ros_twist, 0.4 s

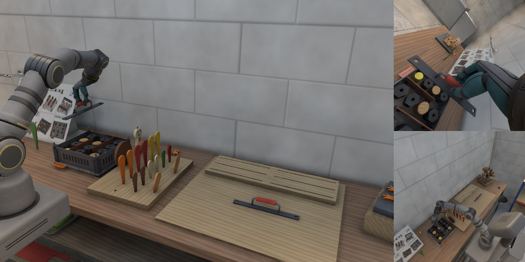R 555 183 258, 4 1 -100, 3 100 1, 9, tips 13 27 104, 18 49 105, 4 50 105. Base. Camera -408 -791 657, 84 39 -38, 42 -91 1

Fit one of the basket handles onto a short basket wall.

twist: {linear: {x: 0.000, y: 0.000, z: 0.000}, angular: {x: 0.00, y: 0.00, z: 0.00}}
gripper: {position: 0.000}
thumb: {thumb_x: 0.000, thumb_y: 0.000, thumb_z: 0.000}
index: {index_x: 0.000, index_y: 0.000, index_z: 0.000}
middle: {middle_x: 0.000, middle_y: 0.000, middle_z: 0.000}
cmd_vel: {linear: {x: 0.000, y: 0.156}, angular: {z: -0.001}}
